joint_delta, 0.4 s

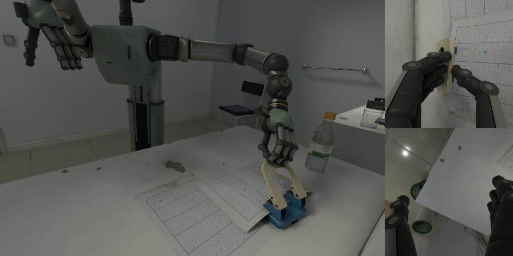R joints 135 -14 -125 61 -73 60 70, 554 80 1175, 0 0 -100, 0 100 0, 126, tips 0 -75 145, 23 74 147, 0 74 147, -23 74 147. L joints 94 105 -101 86 -45 10 116, 461 716 946, 62 1 -78, -59 -65 -48, 4, tips 0 12 145, 23 -5 146, 0 -9 146, -23 -13 146. Torso joints 726. Camera 997 614 1206, -91 -24 -34, -27 96 5

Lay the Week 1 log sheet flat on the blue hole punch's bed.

R496503504504501493504500 L547551474588482445532496t500476486i500513494m500514494r500512495 T503
